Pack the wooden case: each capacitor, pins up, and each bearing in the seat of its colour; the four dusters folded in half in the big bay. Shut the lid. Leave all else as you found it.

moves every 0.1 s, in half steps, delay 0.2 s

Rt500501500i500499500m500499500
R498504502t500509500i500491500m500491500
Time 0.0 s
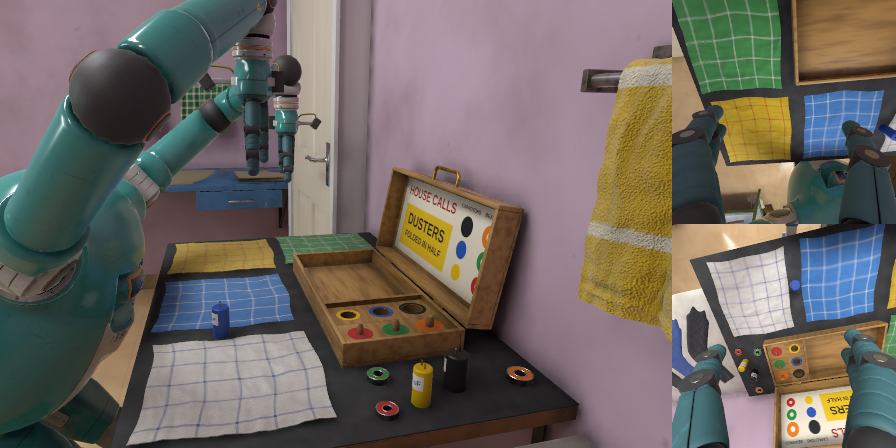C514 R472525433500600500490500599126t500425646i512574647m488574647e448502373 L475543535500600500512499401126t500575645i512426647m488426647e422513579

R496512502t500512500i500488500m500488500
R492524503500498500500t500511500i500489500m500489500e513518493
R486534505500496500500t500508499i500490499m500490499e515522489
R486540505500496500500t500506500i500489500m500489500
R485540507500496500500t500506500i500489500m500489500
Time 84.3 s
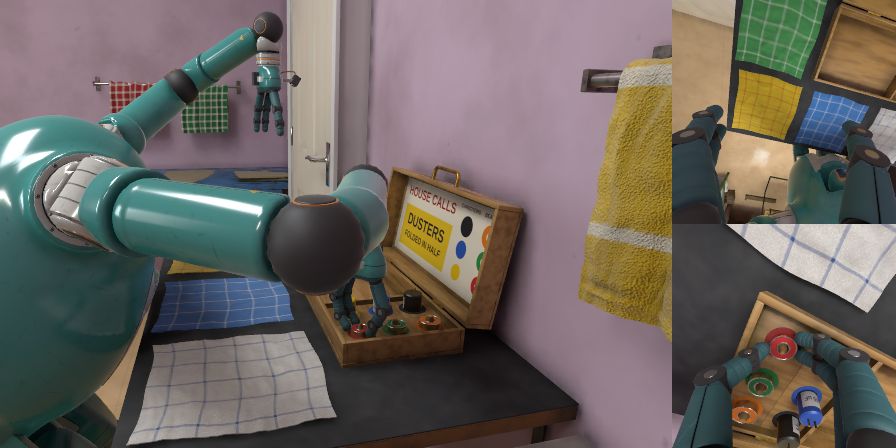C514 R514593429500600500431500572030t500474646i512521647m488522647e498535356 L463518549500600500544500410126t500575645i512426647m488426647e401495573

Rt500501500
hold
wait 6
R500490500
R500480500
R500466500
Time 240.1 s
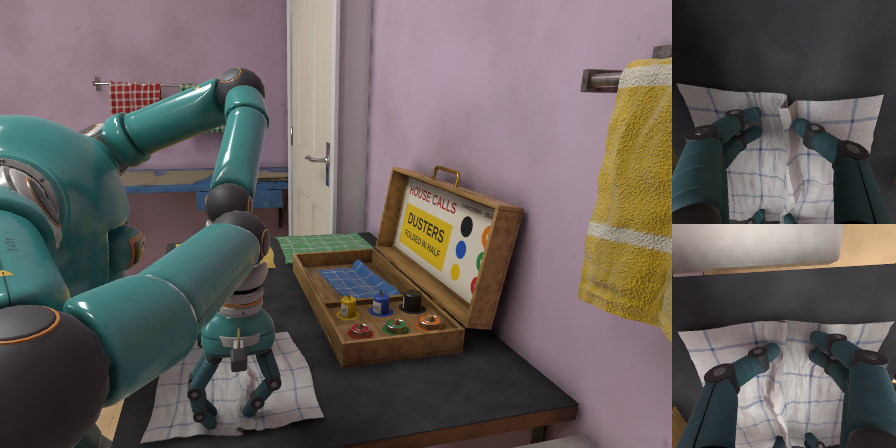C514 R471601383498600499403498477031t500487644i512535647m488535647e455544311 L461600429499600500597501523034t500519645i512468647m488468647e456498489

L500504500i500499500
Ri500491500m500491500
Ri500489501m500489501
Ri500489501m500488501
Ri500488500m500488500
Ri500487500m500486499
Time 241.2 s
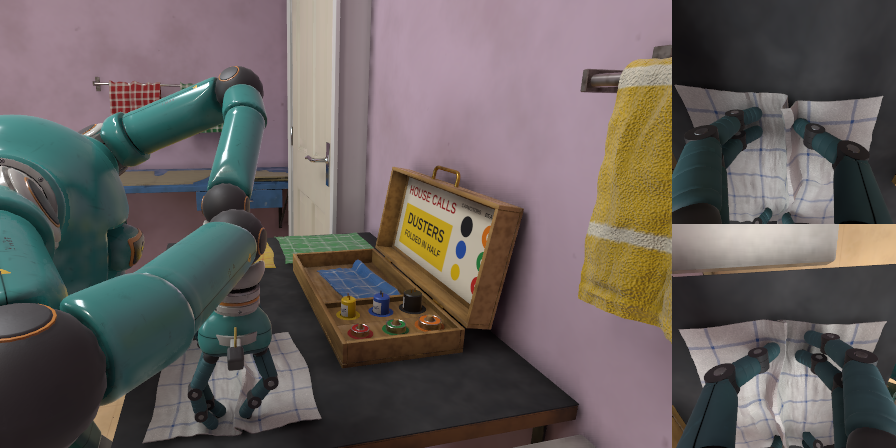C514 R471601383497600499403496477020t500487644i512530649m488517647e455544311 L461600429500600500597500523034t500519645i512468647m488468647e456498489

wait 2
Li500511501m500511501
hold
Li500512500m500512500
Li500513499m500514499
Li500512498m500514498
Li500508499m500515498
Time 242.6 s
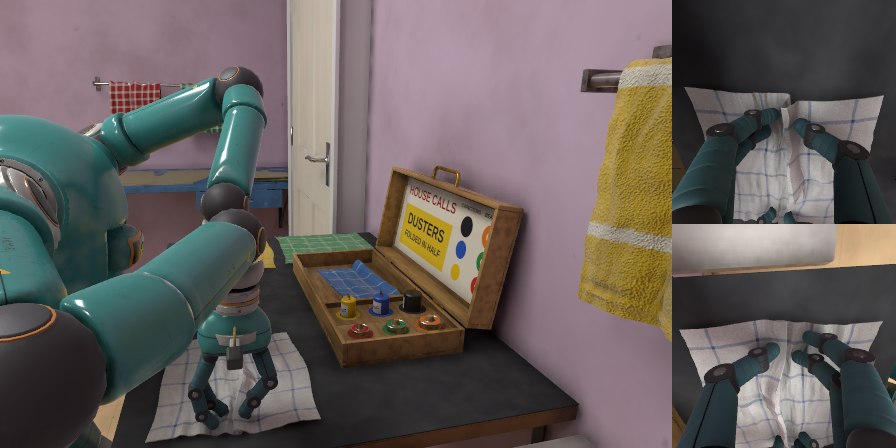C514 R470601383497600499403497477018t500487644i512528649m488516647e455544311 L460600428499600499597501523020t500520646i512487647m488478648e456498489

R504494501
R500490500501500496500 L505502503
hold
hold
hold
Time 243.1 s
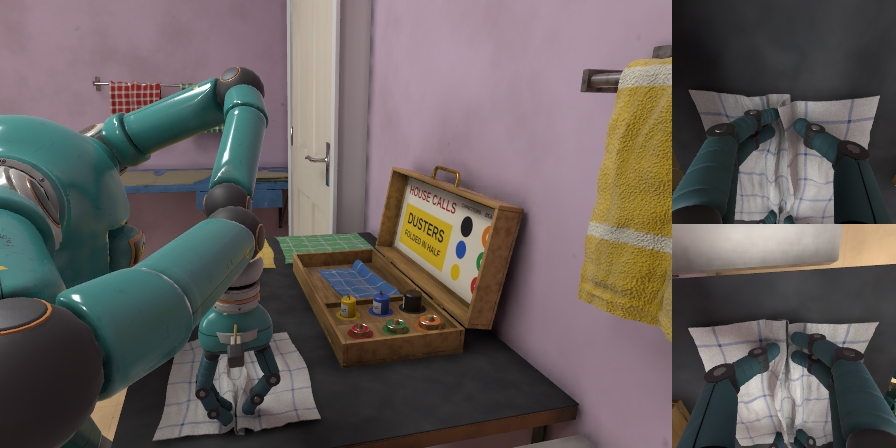C514 R471599383500600500403500477011t500487644i512515647m488515646e455542311 L461600429500600500597500523017t500519646i512487647m488485647e456498490

R500498500t500493501i500504500m500504500 Lt500496500i500504500m500505500
R500494500t500484501i500512500m500512500 Lt500495500i500505500m500506500
R500490500t500480501i500517500m500518500 Lt500495500i500505500m500506500
R500488500i500514500m500514500 Lt500495500i500505500m500507499
R502486500 Lt500495500i500505500m500503499
R502486500 Lt500495500i500505500
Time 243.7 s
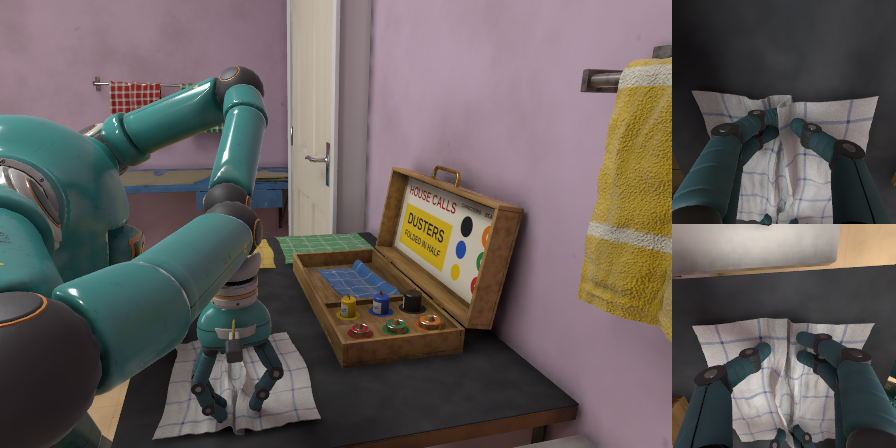C514 R471598383500600500403500477040t500471646i512527647m488528647e455541311 L461600429500600500597500523008t500515646i512491647m488488648e456498489

R500486498 Lt500495500i500506500
R500486498 Lt500494500i500506500
R500488500 Lt500493499
R500490502 Lt500495499i500503499
R500492500 Lt500494497i500507497m500504499
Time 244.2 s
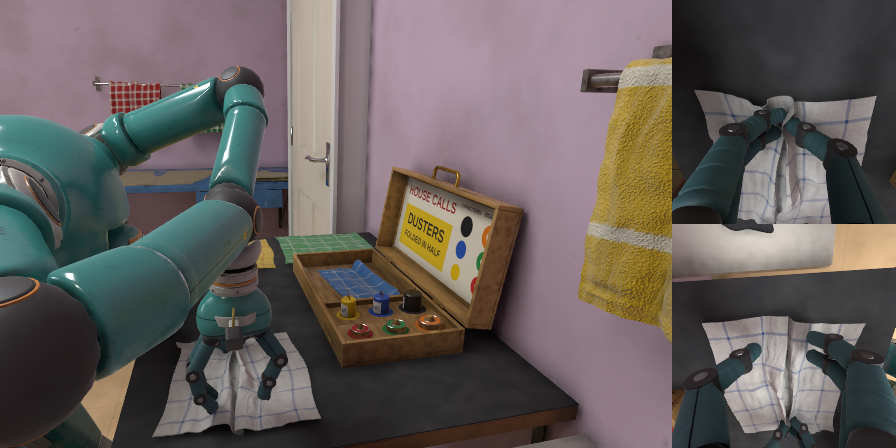C514 R471594383500600500403500477050t500466646i512533647m488533646e455539311 L461600429500600500597500523000t500510647i512495648m488490647e456498489

R500496500 Lt500492496i500509496m500507498
hold
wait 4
L500500498
L500498498
L500492500
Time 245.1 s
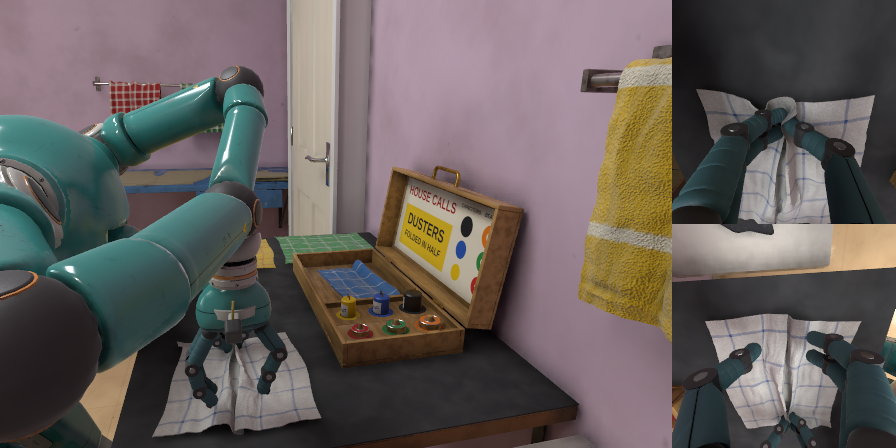C514 R471593383500600500403500477050t500466646i512533647m488533646e455538311 L461600429500600500597500523000t500509646i512495648m488493647e456498489

L500488500
L500486498
L500486498
L500484498
L500486498
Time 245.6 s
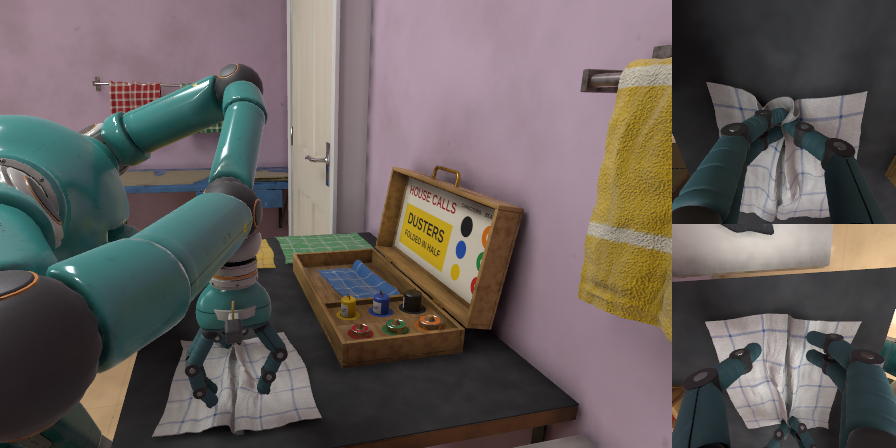C514 R471593383500600500403500477050t500466646i512533647m488533646e455538311 L461597429500600500597500523000t500509646i512496648m488493646e455496490

L500486500
L500486500
L500486500
L502486498
L502488498
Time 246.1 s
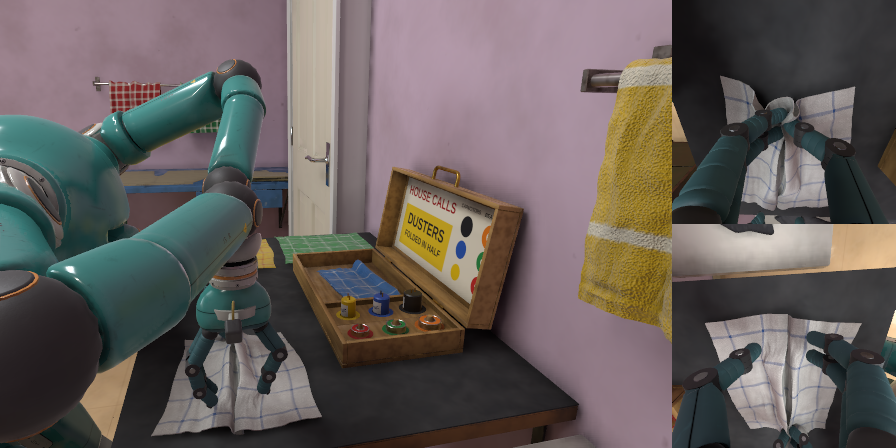C514 R471593383500600500403500477050t500466646i512533647m488533646e455538311 L461593428500600500597500523000t500509646i512496648m488493646e454494491

L500490498
L498492500
L500494500
hold
hold
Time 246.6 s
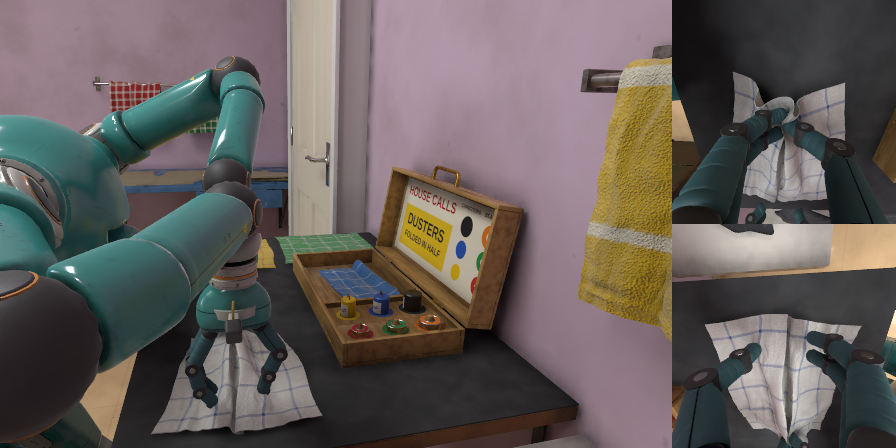C514 R471593383500600500403500477050t500466646i512533647m488533646e455538311 L461590428500600500597500523000t500509646i512496648m488493646e454493492

hold
L500496500
L500492500
L500484498
L500480498
L500476498
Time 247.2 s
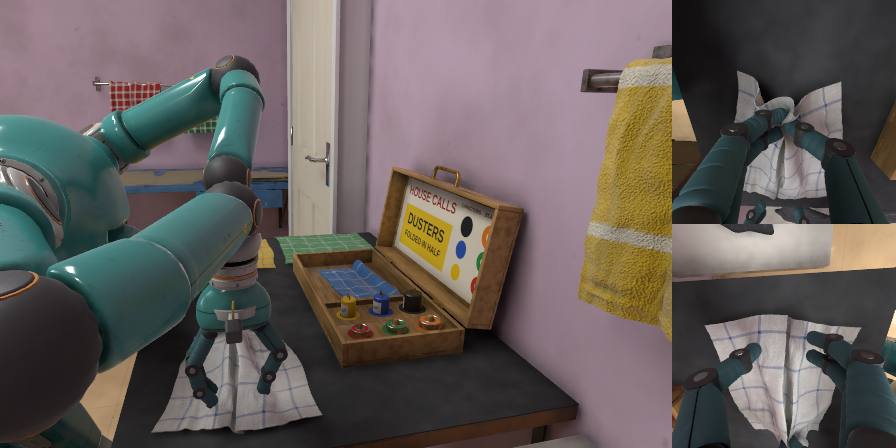C514 R471593383500600500403500477050t500466646i512533647m488533646e455538311 L461588428500600500597500523000t500509646i512496648m488493646e453492492

L500476498
L500476498
L500478498
L500478498
L500478498
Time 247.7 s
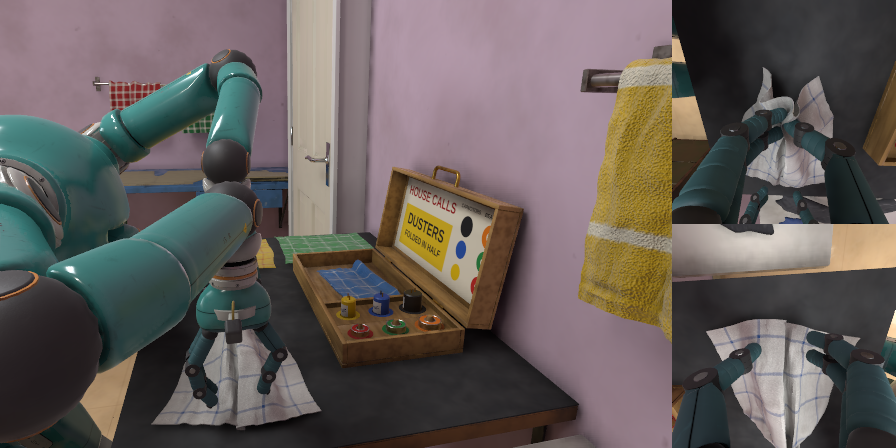C514 R471593383500600500403500477050t500466646i512533647m488533646e455538311 L461582428500600500597500523000t500509646i512496648m488493646e452489493

L502476498
L502476500
L500478500
L500478498
L500480498
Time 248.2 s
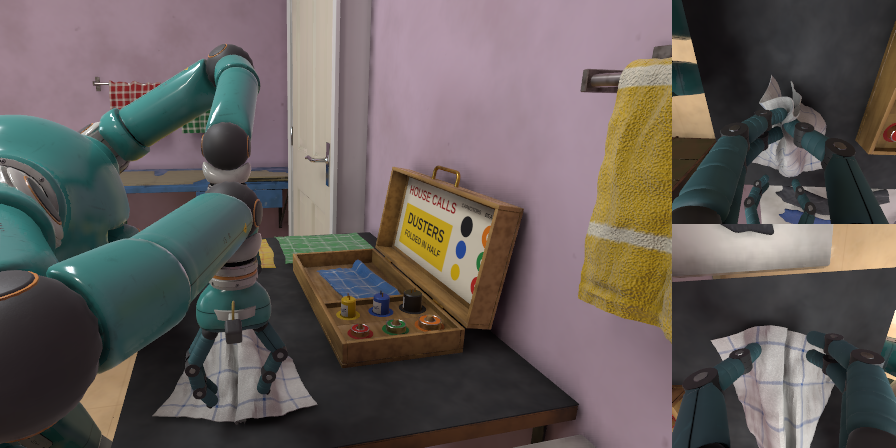C514 R471593383500600500403500477050t500466646i512533647m488533646e455538311 L462575427500600500597500523000t500509646i512496648m488493646e450487495

L500484498
L500488498
L500492498
L500496500
hold
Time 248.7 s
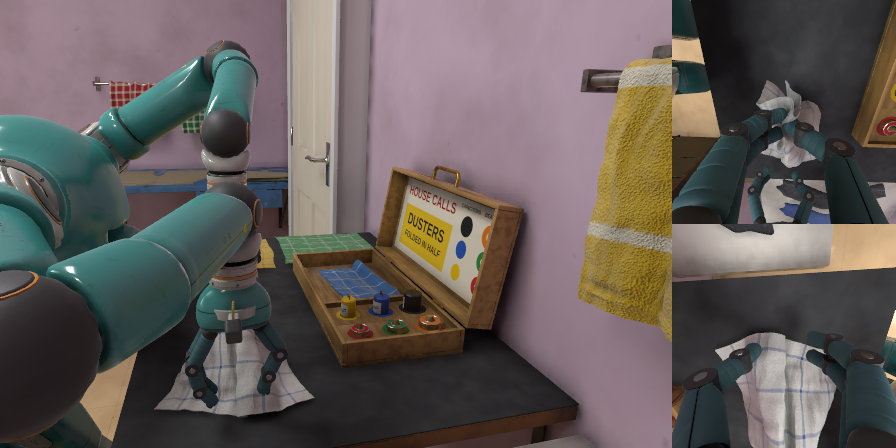C514 R471593383500600500403500477050t500466646i512533647m488533646e455538311 L462571427500600500597500523000t500509646i512496648m488493646e449485495

hold
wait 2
R501498504504500501500 L501496506502500500500
R502496511508500502500 L501494515504500501500
R502496519512500502500 L502490523506500501500
R503494525516500503500 L502488529508500502500
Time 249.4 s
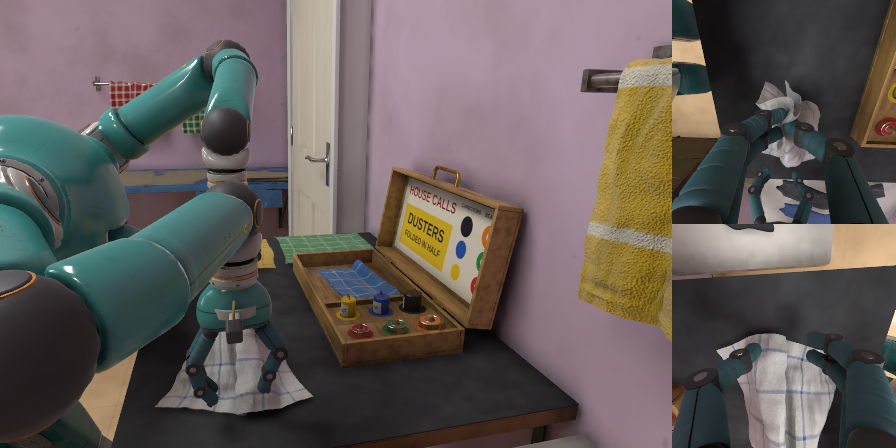C514 R472592384499600503403500477050t500466646i512533647m488533646e454538310 L462571428499600501597500523000t500509646i512496648m488493646e449485496

R505494527518500504500 L501484533508500502500
R505494527518500504500 L501484533508500502500
R502494529517500506500 L501486533508500502500
R503494527517500506500 L501486533508500502500e489488512
R505494527518500504500 L501486535510500502500e487486512
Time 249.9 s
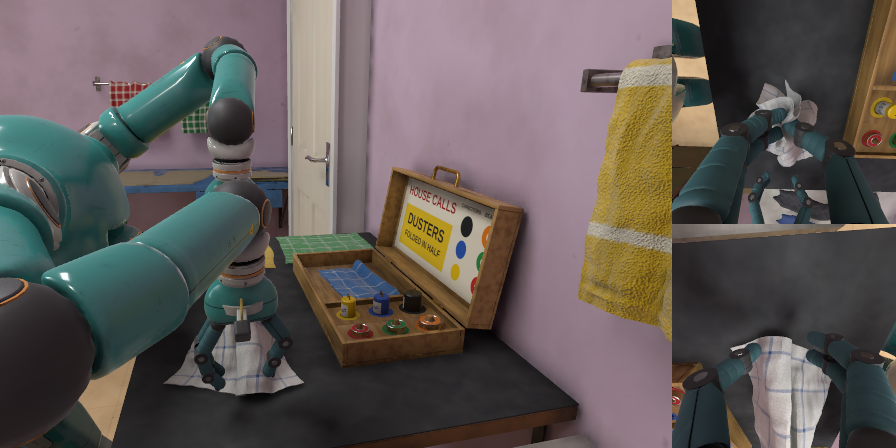C514 R472591392496598518403500477050t500466646i512533647m488533646e454540310 L462567437498600508597500523000t500509646i512496648m488493646e447483501

R503494527520500504500 L501484533510500502500
R503494527520500504500 L501484533508500502500
R503496527518500504500 L501484533508500502500
R505496527518500504500 L503486533508500502500
R505494527517500506500 L503486533507500504500
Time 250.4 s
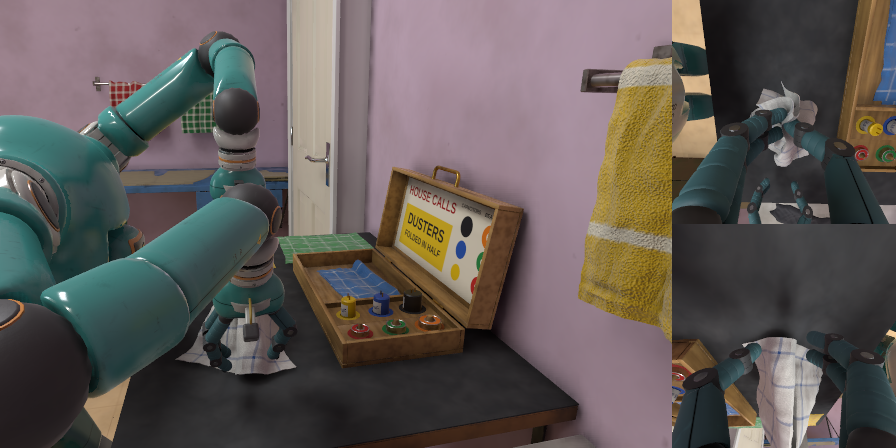C514 R473589400492594534403500477050t500466646i512533647m488533646e453543310 L462562447496599516597500523000t500509646i512496648m488493646e444480505

R503494527517500506500 L501486533507500504500e498504520
R503496527518500504500 L501486533508500502500e503512523
R503496527518500504500 L501486533510500502500e502508521
R502494529518500504500 L501484533510500502500
R503494527518500504500 L501484533508500502500
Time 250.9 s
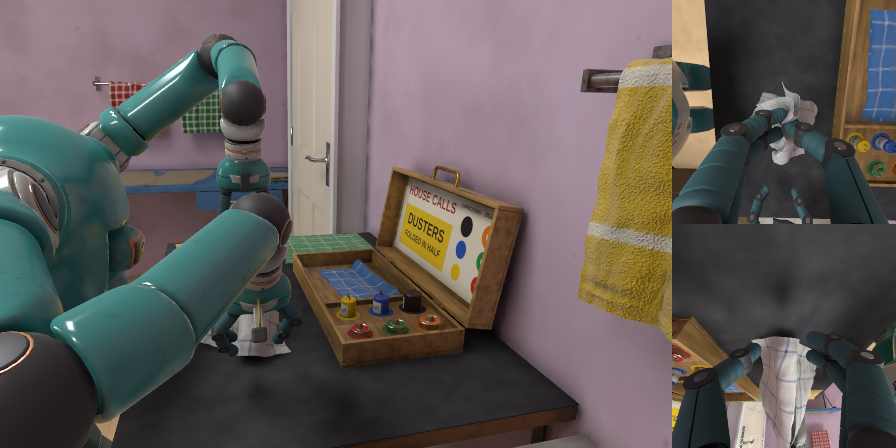C514 R474588408488586549403500476050t500466646i512533647m488533646e453549311 L463559456494597523597500523000t500509646i512496648m488493646e444481510

R503496527518500504500 L501486533508500502500
R505496527517500506500 L501486533508500502500
R505494527517500506500 L501486533508500502500
R503496525516500503500 L502486529508500502500
R502496521514500503500 L502488523506500501500
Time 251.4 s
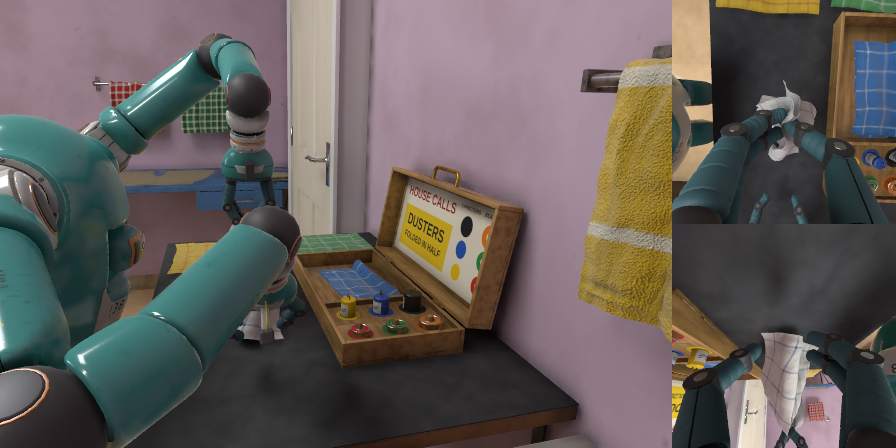C514 R475586416484576562403499476050t500466646i512533647m488533646e453556313 L463554465493595530597500523000t500509646i512496648m488493646e441480515

R501498515510500502500 L501492516506500501500
R500498510506500501500 L502496513
R501500506504500501500 L501498506
hold
hold
